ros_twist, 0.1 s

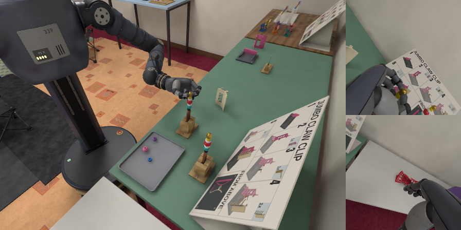R 477 -294 384, 0 0 -100, 100 0 0, 96, tips 15 -12 123, 21 106 124, 4 106 125, -13 107 122, -28 104 102. L 561 306 184, 92 -39 0, -39 -92 0, 0, tips 18 -36 105, 19 -57 108, 6 -44 64, -10 -41 57, -21 -41 52. Base. Camera 903 -51 584, -56 44 -70, 63 77 -1

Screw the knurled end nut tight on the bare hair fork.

right_twist: {linear: {x: 0.000, y: 0.000, z: 0.000}, angular: {x: 0.00, y: 0.00, z: 0.00}}
right_gripper: {position: 0.096}
right_thumb: {thumb_x: 0.000, thumb_y: 0.000, thumb_z: 0.000}
right_index: {index_x: 0.000, index_y: 0.000, index_z: 0.000}
right_middle: {middle_x: 0.000, middle_y: 0.000, middle_z: 0.000}
right_ring: {ring_x: 0.000, ring_y: 0.000, ring_z: 0.000}
right_little: {little_x: 0.000, little_y: 0.000, little_z: 0.000}
left_twist: {linear: {x: -0.002, y: -0.011, z: 0.000}, angular: {x: 0.04, y: 0.03, z: -0.70}}
left_gripper: {position: 0.000}
left_thumb: {thumb_x: 0.000, thumb_y: 0.000, thumb_z: 0.000}
left_index: {index_x: 0.000, index_y: 0.000, index_z: 0.000}
left_middle: {middle_x: 0.000, middle_y: 0.000, middle_z: 0.000}
left_ring: {ring_x: 0.000, ring_y: 0.000, ring_z: 0.000}
left_little: {little_x: -0.005, little_y: -0.009, little_z: -0.006}
cmd_vel: {linear: {x: 0.000, y: 0.000}, angular: {z: 0.00}}
